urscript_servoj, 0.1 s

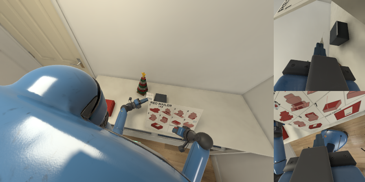R joints -10 -11 129 24 -101 8, 380 -75 216, 19 43 -88, 21 -89 -40, 0. L joints 30 -10 83 -79 59 -21, 506 242 163, 89 -46 0, 0 0 -100, 0. Torso joints 845. Base. Camera 89 44 912, 48 36 -80, 60 -80 0
servoj([-0.1677, -0.1997, 2.2577, 0.4163, -1.7561, 0.1348]) # right
rq_move(255) # right
servoj([0.5161, -0.1815, 1.4420, -1.3757, 1.0253, -0.3671]) # left
rq_move(255) # left
set_torso([0.845])
set_base([0.000, 0.000, 0.0000])

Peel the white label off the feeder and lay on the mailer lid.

servoj([-0.1678, -0.2008, 2.2592, 0.4162, -1.7559, 0.1348]) # right
rq_move(254) # right
servoj([0.5149, -0.1817, 1.4412, -1.3727, 1.0246, -0.3699]) # left
rq_move(254) # left
